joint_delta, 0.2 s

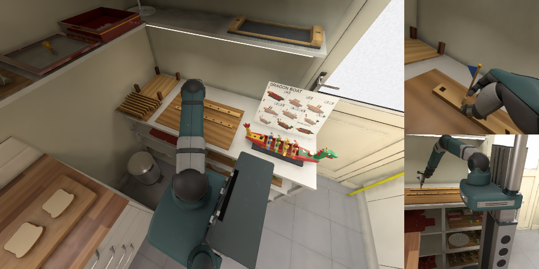R joints 65 69 67 -4 26, 407 -681 898, 34 -10 -93, 7 -99 13, 14, tips 15 26 124, 15 66 125, 7 44 74. Torso joints 730. Base. Head -65 55. Camera -29 107 1671, 24 -52 -82, -91 -42 0

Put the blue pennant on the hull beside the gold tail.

R507541440517495501t500500500i500500500m500500499 B500500500
